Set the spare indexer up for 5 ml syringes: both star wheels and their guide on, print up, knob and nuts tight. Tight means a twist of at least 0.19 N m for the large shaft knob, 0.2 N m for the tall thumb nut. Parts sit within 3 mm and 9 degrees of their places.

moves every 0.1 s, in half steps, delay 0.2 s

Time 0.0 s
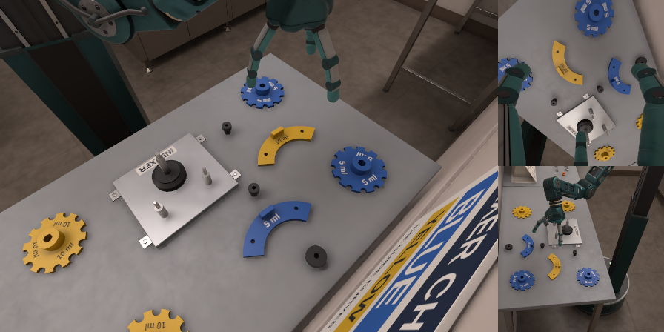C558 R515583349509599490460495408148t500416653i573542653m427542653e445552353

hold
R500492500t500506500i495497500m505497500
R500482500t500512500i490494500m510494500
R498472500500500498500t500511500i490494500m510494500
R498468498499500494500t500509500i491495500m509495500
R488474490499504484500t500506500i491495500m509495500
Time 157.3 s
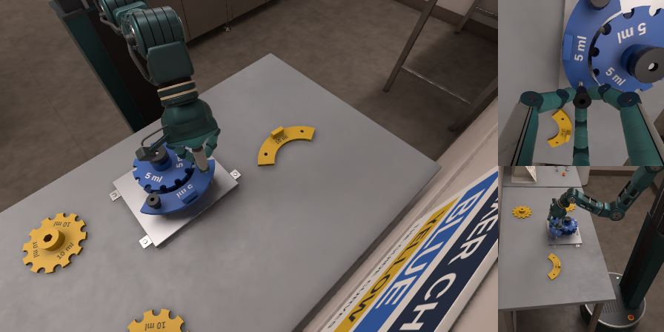C558 R467617327500600500464500593017t500484650i516509651m486508650e427578397

R500502498t500527483i463478469m534482473
R500506498
R501508496m534482473
R502510498m534482473
R502512498m534482473
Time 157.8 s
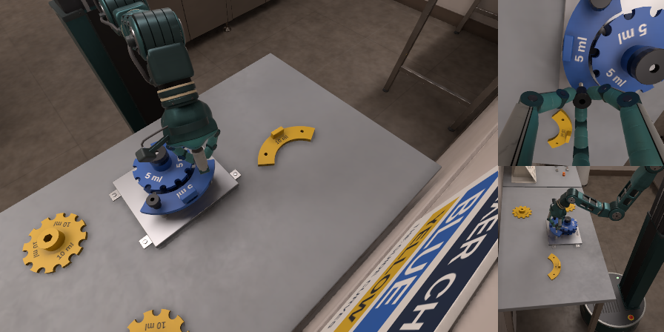C558 R467617326500600500464500593017t500484650i516509651m486508650e427578397

R500516500i463478469m534482473
R500518500i463478469m534482473
R500518500500504500500i463478469m534482473
R498518500500526500500i464478469m534482473
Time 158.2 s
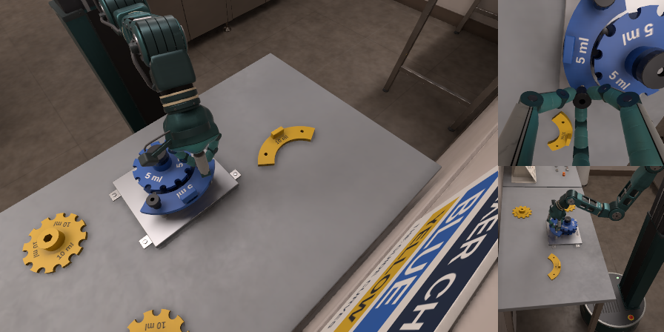C558 R468620326500600500464500593017t500484650i516509651m486508650e427578397

R500516500502552502500i464479470m534483474
R501506496500582502500i463478469m534483474
R497502496500602500500i464478469m534482473
R498502498498610500500i464479470m534482473
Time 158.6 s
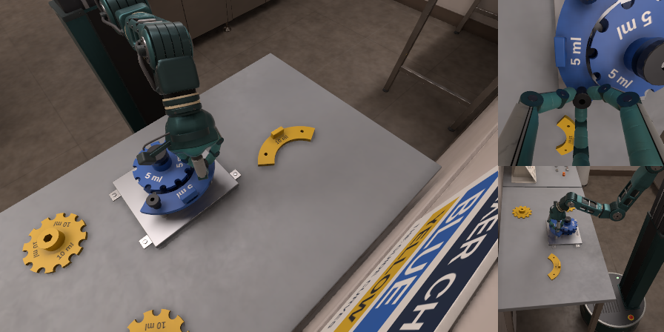C558 R468622326501600500476500597017t500484650i516509651m486508650e428577397

R498502498500612500500i464478469m534483473
R498502498500612502500m535483473
R498502498500610502500m534483473
R498500498500594502500t501527484i464479470m535483473
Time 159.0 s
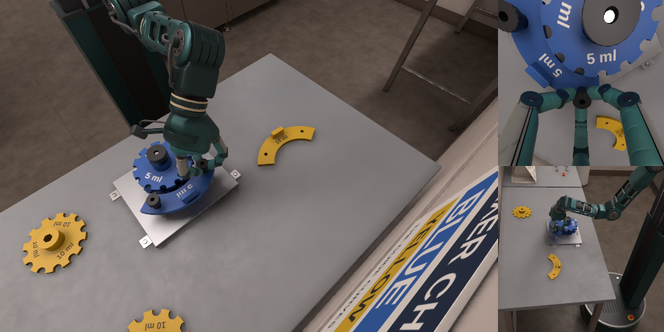C558 R467622326501600500553499584017t500484650i516509651m486508650e436574392

R498500498500572500500t501527484m534483474
R498500498500542500500i464478469m535483473
Rt501527483m535483473
Rt501527483m535483473
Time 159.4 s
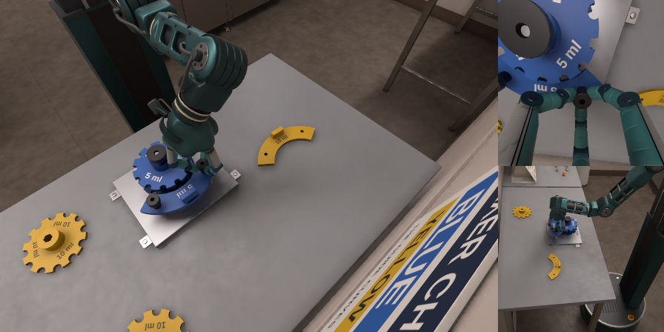C558 R467622326500600500592500538017t500484650i516509651m486508650e442568383

Rt501527483m535483473
Rt501521488i471483479m528487481
R500498500t500507497i489493495m510495495
R500496500502496500500t500499500i500500501m500500501
R500496500502474500500t500499500i501500500m499500500
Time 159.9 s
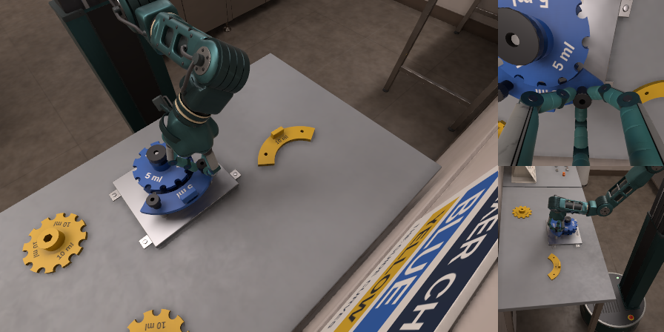C558 R467622326500600500596500526017t500484651i516509651m486508651e443567382

R500498500500446500500t500499499i501501499m499500499
R500498502500418498500t500498499i501500499m499501499
R498498502500400498500t500494500i504502499m495503499
R498500502500390500500t500493501i505503500m493504500
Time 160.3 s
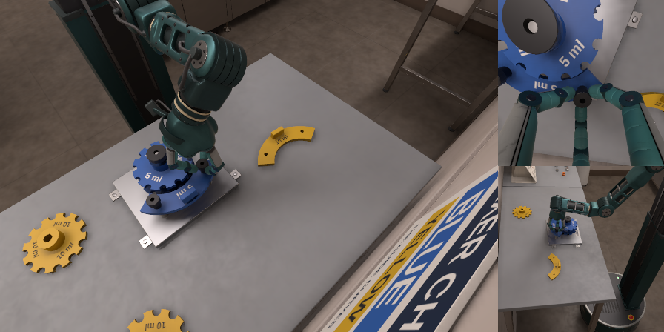C558 R467622326500600500587500550023t500481651i519511652m483510651e442569385

R498500502498388500500t500499502i499500501m499500502
R500500500498388498500m502499502
R500500498500392498500t500503501i495497501m507496501
R500500498500408498500t500505500i496497500m504497500
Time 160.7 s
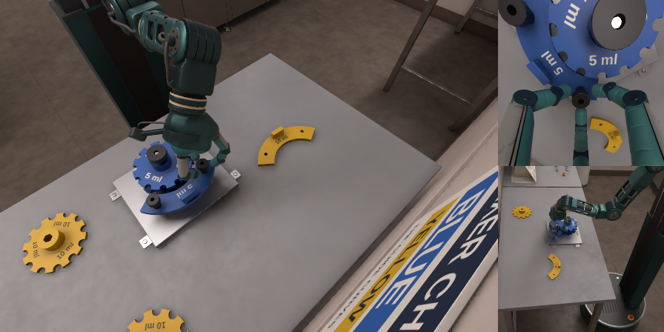C558 R467622326499600501526500596032t500476652i521512652m479512652e434575393

R500500500500432498500t500505500i495497500m504498500
R498500500500484498500t500506497i491495495m509495495
R498500500500538500500t500512493i483490489m518490489
R498500502500580500500t500508495i489494493m513492492
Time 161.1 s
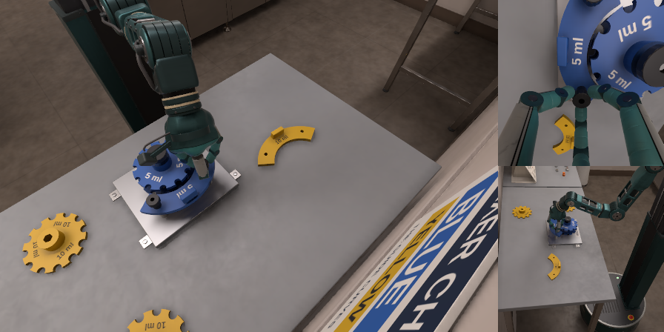C558 R467622326500600500470500595022t500481653i517510653m483510653e428578397

R500500500500600500500t500509496i489493494m514492492
R500498500500610500500t500514493i483490489m520488487
R500498500500612502500t500519490i476486484m526485482
R502498500500612502500t500521488i473485481m529483479
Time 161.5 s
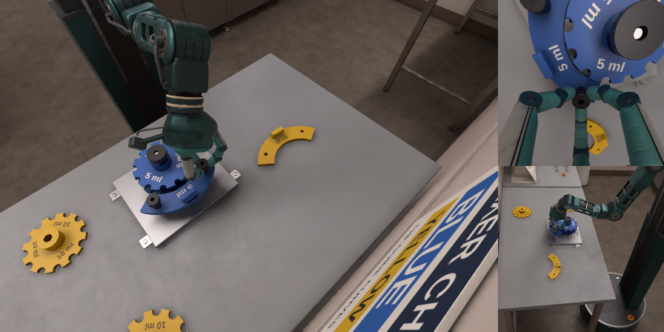C558 R467622326501600501517499599019t500482651i515509651m484509652e431576396

R502498500500608502500t500517491i478487486m524486484
R502496498500592500500t500505498i492496496m509495496
R502496498500568500500t500499500i501500500m499500500
R502496498500516500500t500498500i501501500m499501500
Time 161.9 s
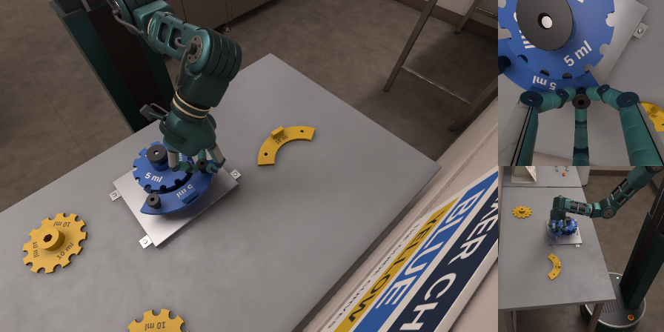C558 R467622326500600500587500550018t500483651i515509651m484509652e440571387

R502498498500462500500t500498500i501501500m498501500
R500500500500420500500t500498500i501501500m498501500
R500500502500398500500t500494500i504502499m495503500
R498500502500390500500t500494501i506503500m495503500
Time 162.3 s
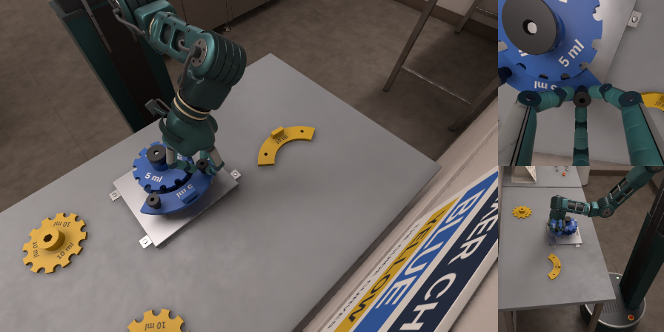C558 R467622326500600500587500549024t500480651i518510652m482510652e441569385

R498500500500390500500t500501501i499499500m502499500
R500502500500388498500t500503501i498499501
R500502500500392498500t500504500
R498500500500408498500t500505500i497498500m504498500
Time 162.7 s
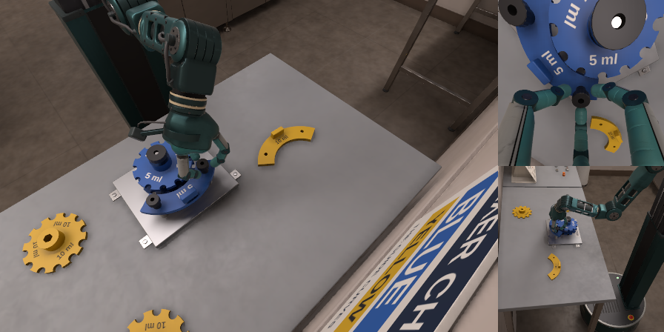C558 R467622326500600501527500596030t500477652i521512652m480512652e434575394

R498500498500432498500i496498500m504498500
R500500498500484500500t500501500i498499500m501500500
R500500500500538500500t500508495i489494494m512493493
R500500502500580500500t500516491i480489487m522487486
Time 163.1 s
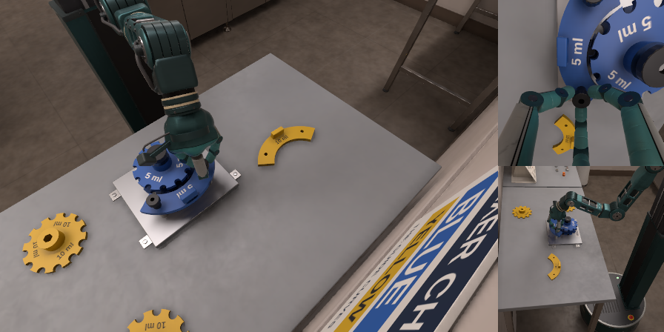C558 R467622326500600500469500595023t500481653i517510652m482510653e428578397

R500500500500600500500t500514493i482490489m520489488
R500498500500610500500t500516492i480489488m523487486
R502498500498612502500t500519489i476486483m528484481
R502498500500612502500t500522487i473484480m531482477
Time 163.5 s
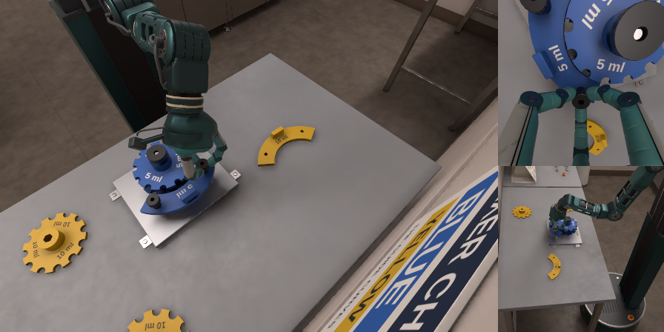C558 R467622326501600501516499599019t500483651i515509651m484509652e431576395

R502498500500610502500t500518491i478487486m525486484
R502496498500594502500t500506498i492495497m509495496
R502496498500574502500t500499500i501500500m499500500
R502498498500542500500t500499500m499501500
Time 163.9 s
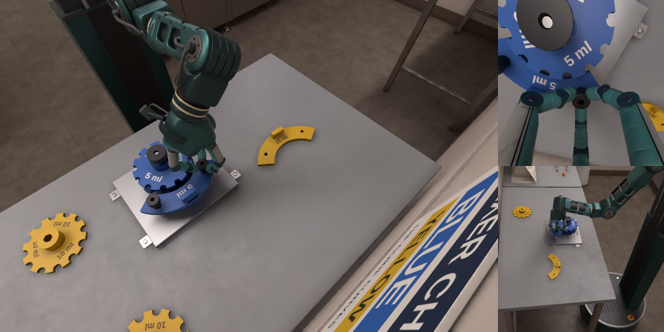C558 R467622326501600500582499557018t500484651i515508651m484509651e440571387

R500498498500516500500t500498499i501501499m498501499
Rt500498500i501501500m498501500
Rt500494500i504503500m495503500
Rt500493501i506503501
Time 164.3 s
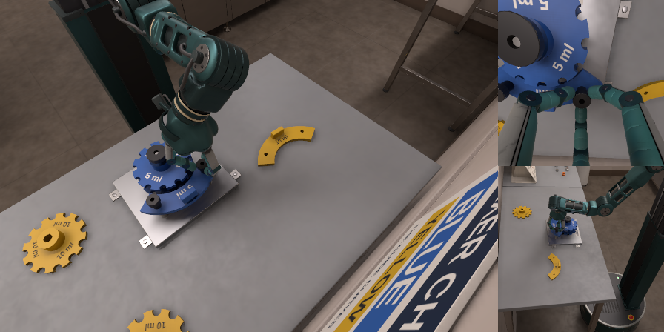C558 R467622326500600499597500526024t500481651i518510651m482511652e443567383

Ri506503501m496502501
R500500500502496500500t500497501i503502501
R500500500502474500500
R500500500500446500500
